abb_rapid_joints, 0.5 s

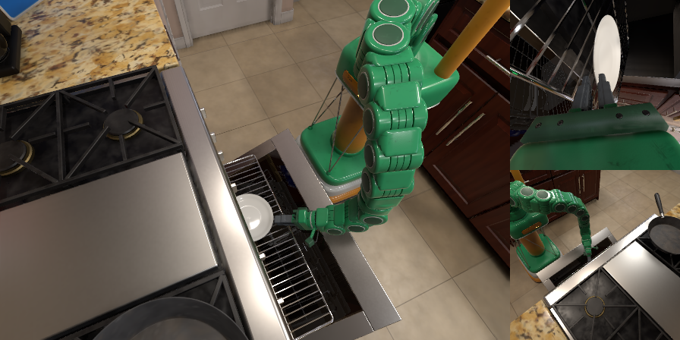R joints -28 34 -22 19 -77 24 -95, 552 290 460, 76 -46 -46, 40 -23 89, 16. Camera 751 529 1419, -18 -44 -88, -92 38 0
MoveAbsJ [-27.9,33.8,-21.8,18.9,-76.9,23.9,-95.1], vmax, fine, tool0;
g_MoveTo 15.7;

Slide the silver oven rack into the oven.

MoveAbsJ [-26.8,31.3,-29.5,22.8,-79.9,18.1,-86.0], vmax, fine, tool0;
g_MoveTo 0.0;
